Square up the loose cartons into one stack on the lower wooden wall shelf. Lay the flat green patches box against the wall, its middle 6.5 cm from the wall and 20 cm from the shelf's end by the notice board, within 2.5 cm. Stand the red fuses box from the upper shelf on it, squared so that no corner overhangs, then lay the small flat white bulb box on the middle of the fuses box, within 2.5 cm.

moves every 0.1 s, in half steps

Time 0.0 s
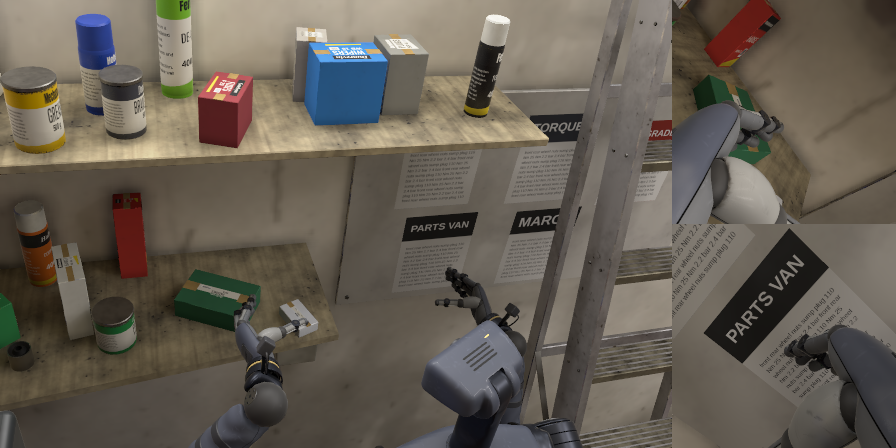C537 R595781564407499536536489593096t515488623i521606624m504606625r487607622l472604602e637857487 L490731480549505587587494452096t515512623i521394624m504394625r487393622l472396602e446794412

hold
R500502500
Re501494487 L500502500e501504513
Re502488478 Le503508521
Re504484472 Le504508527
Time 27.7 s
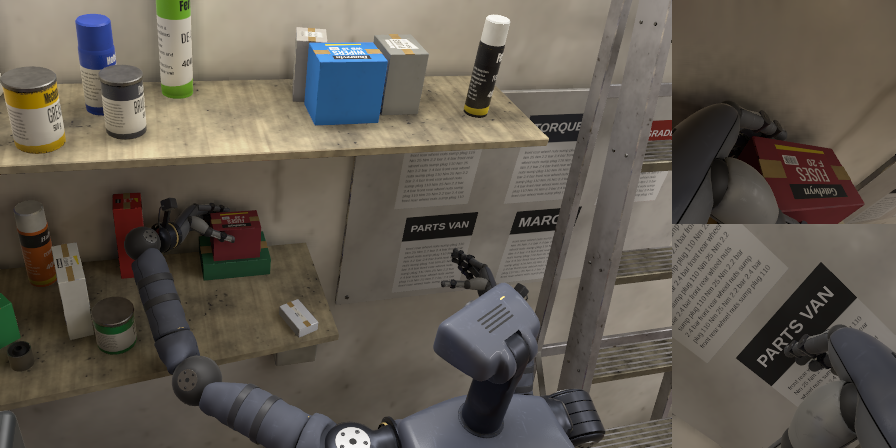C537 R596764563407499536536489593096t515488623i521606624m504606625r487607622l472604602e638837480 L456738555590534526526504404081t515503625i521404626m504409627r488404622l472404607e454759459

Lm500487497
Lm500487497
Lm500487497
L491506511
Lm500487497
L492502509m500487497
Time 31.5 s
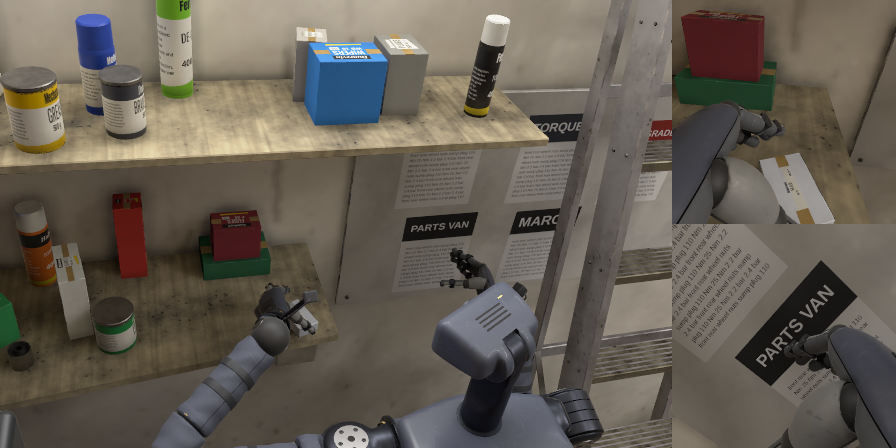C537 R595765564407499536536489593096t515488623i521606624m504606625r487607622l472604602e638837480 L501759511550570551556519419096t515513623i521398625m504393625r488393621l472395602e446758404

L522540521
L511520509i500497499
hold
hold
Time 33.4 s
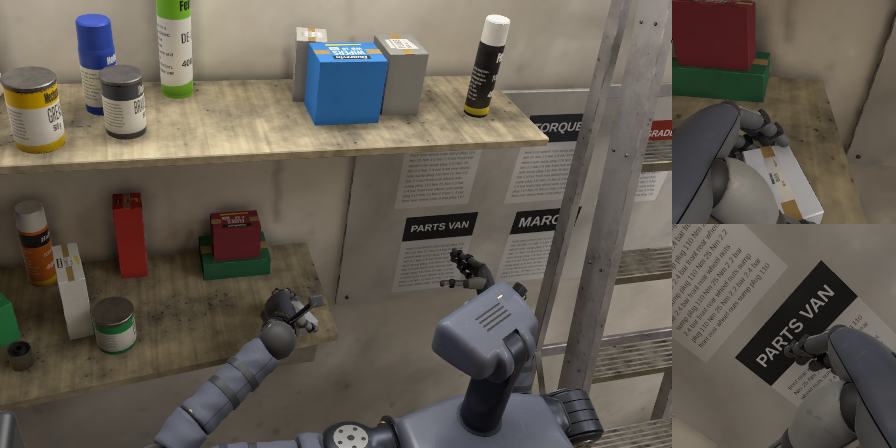C537 R595765564407499536536489593096t515488623i521606624m504606625r487607622l472604602e638837480 L503763513549570551556519419076t516500624i521413626m504405625r487407622l472409609e446759408

L499502502
hold
Lt497489501
hold
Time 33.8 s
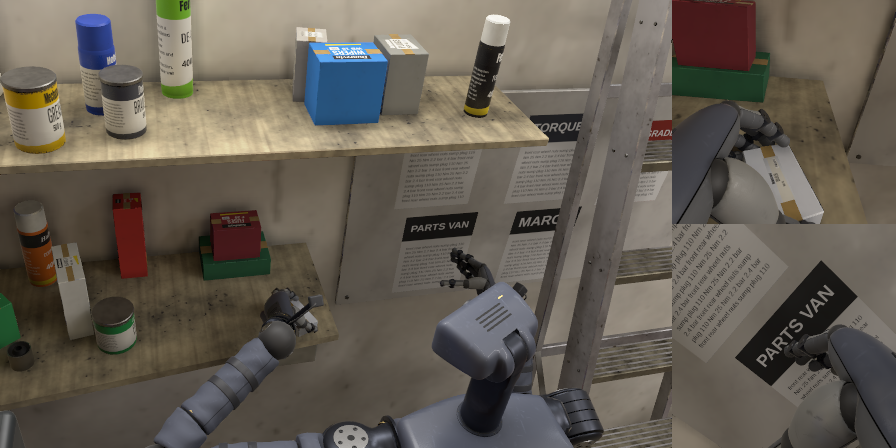C537 R596765564407499536536489593096t515488623i521606624m504606625r487607622l472604602e638837480 L503763514549570551556519419076t515500624i521413626m504405625r488407622l472409609e446759408

hold
hold
L500492500
L500484500
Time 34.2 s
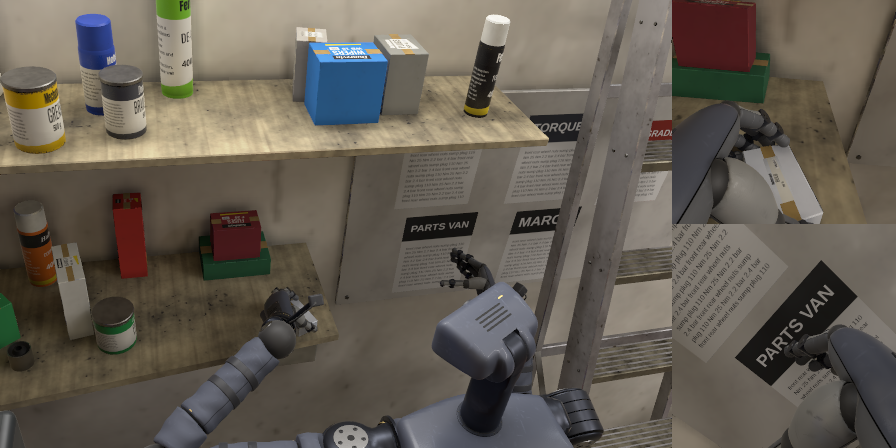C537 R595765564407499536536489593096t515488623i521606624m504606625r487607622l472604602e638837480 L503762513549570551556519419076t515500625i521413626m504405625r488407622l472409609e446759408

L500476500
L500476500
L500482500
L500494500
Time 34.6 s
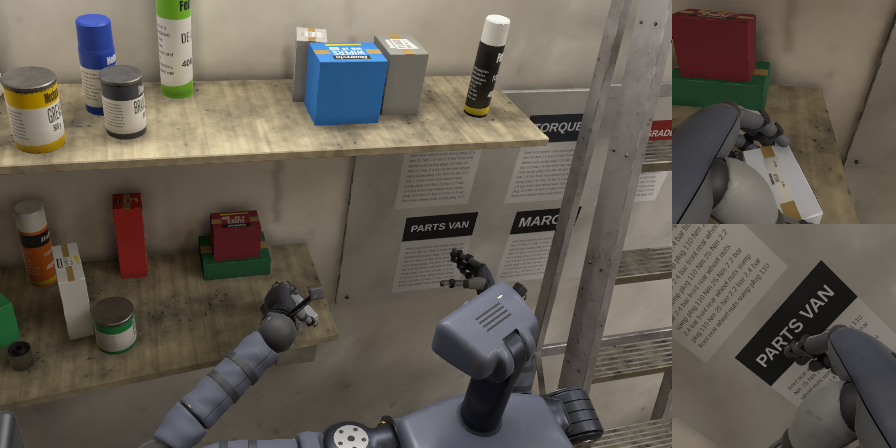C537 R596765564407499536536489593096t515488623i521606624m504606625r487607622l472604602e638837480 L503758514549570551556519419076t515500625i521413626m504405625r488407622l472409609e445759410

hold
hold
L494484506500492500500e500494514
L488466511500484500500e497492531
L480446516500476500500e497488553
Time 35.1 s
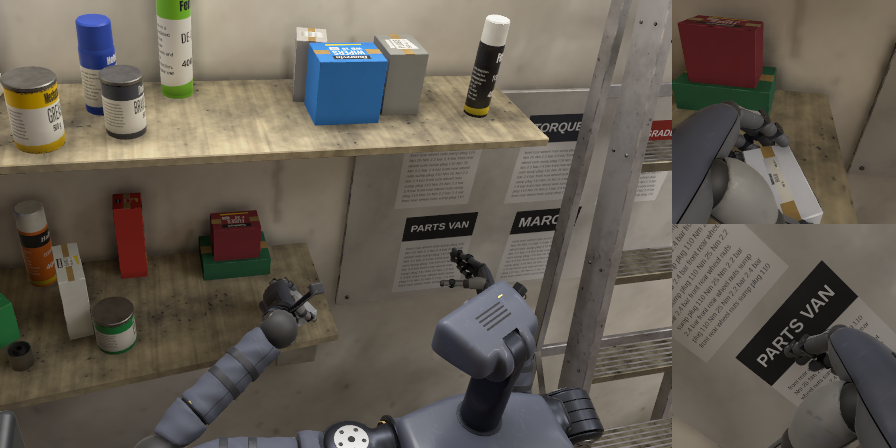C537 R595765564407499536536489593096t515488623i521606624m504606625r487607622l472604602e638836480 L501755515547570554560519423076t515500625i521413626m504405625r488407622l472409609e445758413

L474434522500468500500e499484573
L472424525500464500500
L471420527500462500500
L470420528500462500500
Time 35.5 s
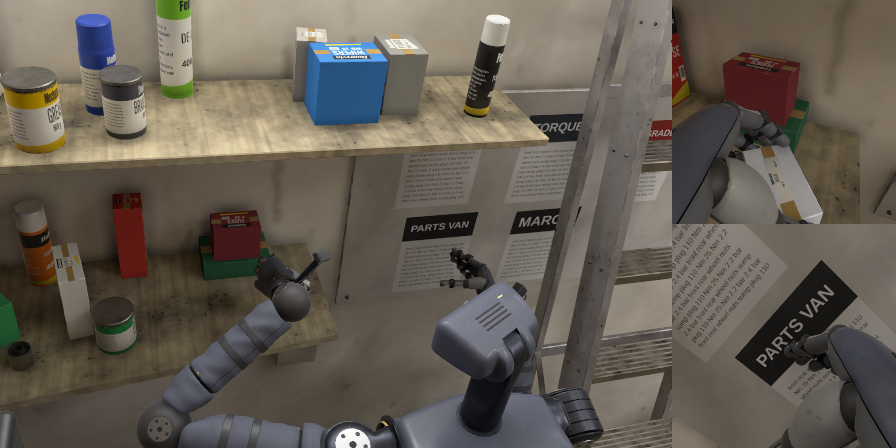C537 R595765564407499536536489593096t515488623i521606624m504606625r487607622l472604602e638837480 L495740520532570563578519440076t515500625i521413626m504405625r488407622l472409609e446753430

L469424530499462502500
L467434533499460502500
L464444538500460500500
L461456546502462501500
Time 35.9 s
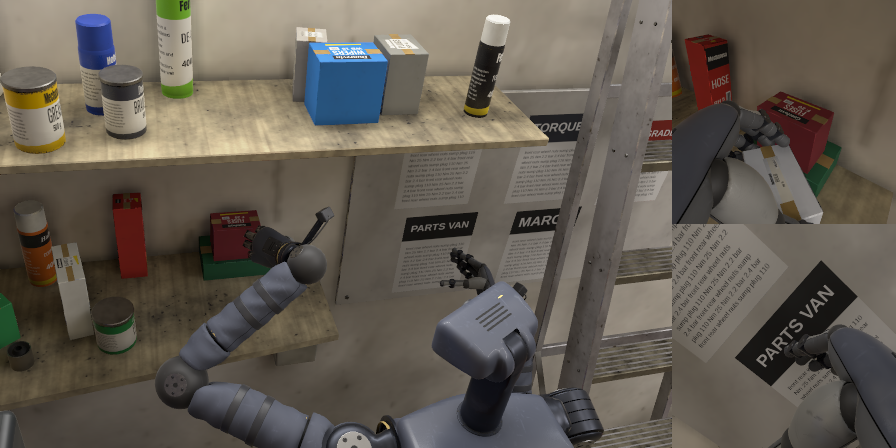C537 R596765564407499536536489593096t515488623i521606624m504606625r487607622l472604602e638837480 L487725527513571569592518464076t515500625i521413626m504405625r488407622l472409609e451744447

L457466553502462501500e530464553
L452478560500462500500e529470547
L449490565500462500500e531478548
L446500570502462501500e532488551
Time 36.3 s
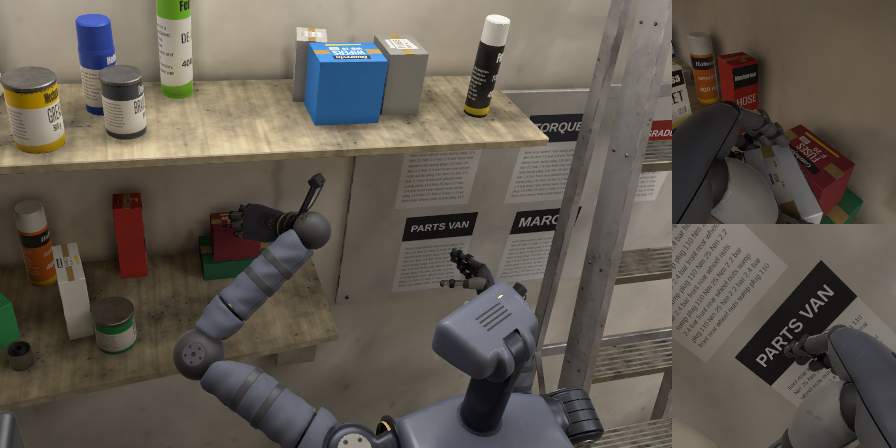C537 R595765564407499536536489593096t515488623i521606624m504606625r487607622l472604602e638837480 L476720540493571570598518491076t515500625i521413626m504405625r488407622l472409609e457738458

L445506574502462501500e535488553
L447512573500464500500e538490553
L453514567500468500500e538492548
L468522551502478501500
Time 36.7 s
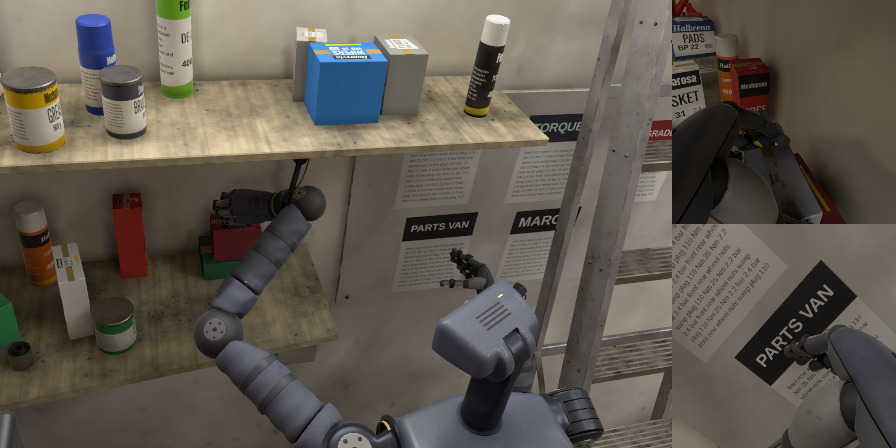C537 R595765564407499536536489593096t515488623i521606624m504606625r487607622l472604602e638837480 L464722555475571566597518516076t515500625i521413626m504405625r488407622l472409609e465735469

L482530531502488501500
L491530513
L496522502t499492500m501505500r500502500l501500500
L498514499t500497500m500502500r500501500
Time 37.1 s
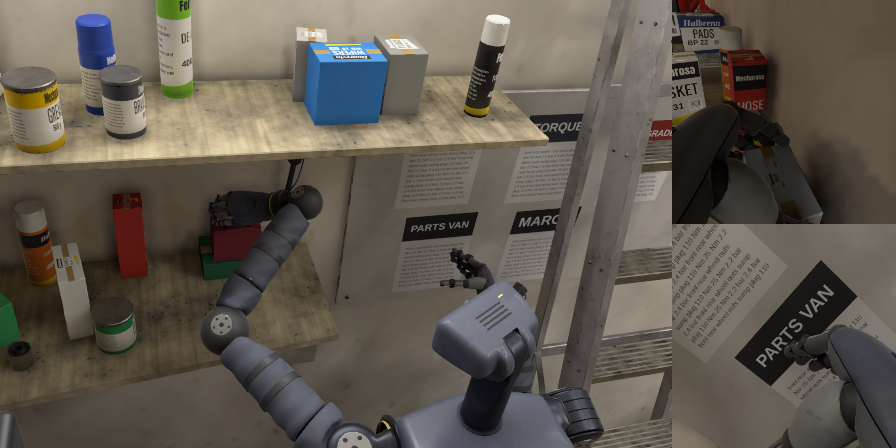C537 R595765564407499536536489593096t515488623i521606624m504606625r487607622l472604602e638837480 L461728559471571565596519522076t515500625i521413626m504405625r488407622l472409609e466738471

Lt500501500i500499500m500499500r500499500l500499500
Lt500502500i500497500m500498500r500498500l499498499
L502500501t500503500i500496500m500496500r500496500l499497499
Lt500503500i500495500m500496500r500496500l499495498
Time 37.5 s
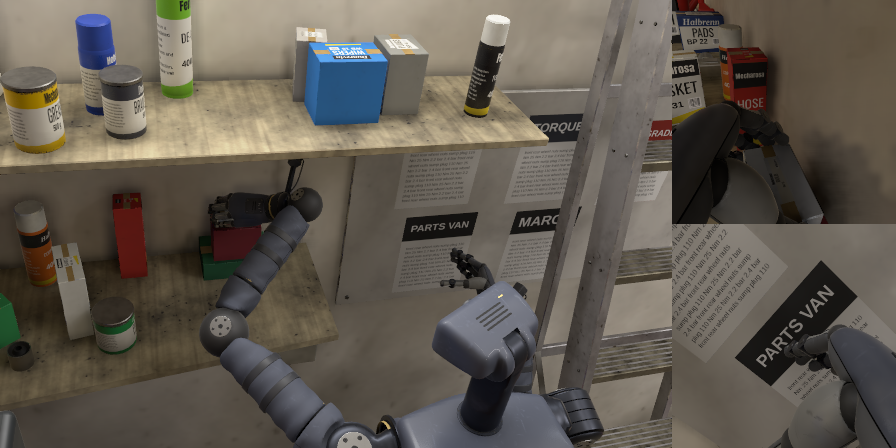C537 R596765564407499536536489593096t515488623i521606624m504606625r487607622l472604602e638837480 L461728559471571565596519522082t515503624i521410626m504402625r488404622l472409608e466738471

Lt500507499i500491500m500494500r500493500l499489495
Lt500505500i500492500m500496500r500494500l500492496
Ll500493497
Li500495499
